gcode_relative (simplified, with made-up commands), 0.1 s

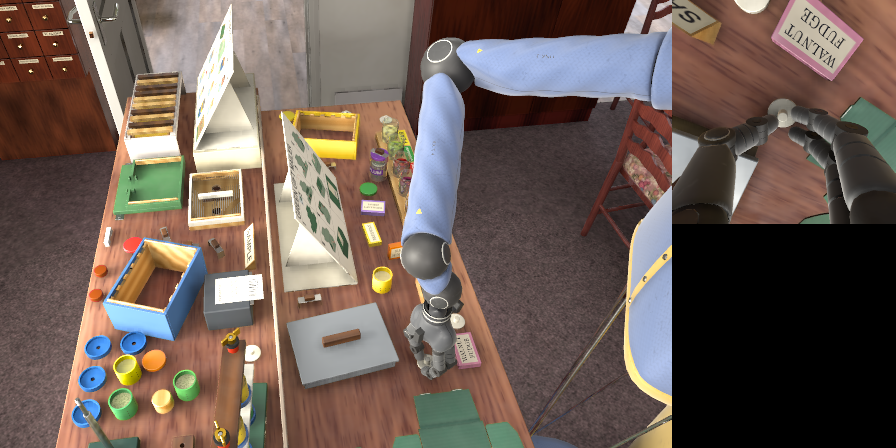R 450 15 808, 1 0 -100, -86 52 -1, 14, tips 0 -19 177, 15 18 178, -15 18 178. Base. Camera 380 728 1956, 26 -65 -72, -93 -38 0

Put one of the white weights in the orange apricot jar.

G91 G1 X0.0 Y0.0 Z0.0 A0.0 B0.0 C0.0 S15.2
